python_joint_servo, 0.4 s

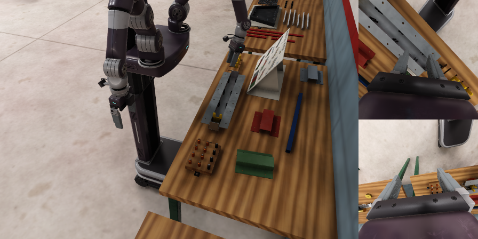R joints 82 30 -7 122 0 35 -82, 113 -544 1168, 0 -1 -100, 0 100 -1, 94. L joints 10 28 33 98 26 36 0, 382 184 1058, -15 -28 -95, -55 82 -16, 47. Torso joints 899. Base. Camera 601 -1171 1855, -28 68 -68, 93 36 -2
right.servo_j([1.426, 0.517, -0.118, 2.128, 0.005, 0.607, -1.430])
right.gripper.move(0.094)
left.servo_j([0.167, 0.487, 0.575, 1.712, 0.458, 0.621, -0.008])
left.gripper.move(0.047)
torso.move(0.899)
base.move(0.000, 0.000, 0.000)

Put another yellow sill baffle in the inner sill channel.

right.servo_j([1.426, 0.516, -0.118, 2.129, 0.004, 0.606, -1.429])
left.servo_j([0.337, 0.475, 0.572, 1.702, 0.210, 0.567, -0.191])
left.gripper.move(0.038)
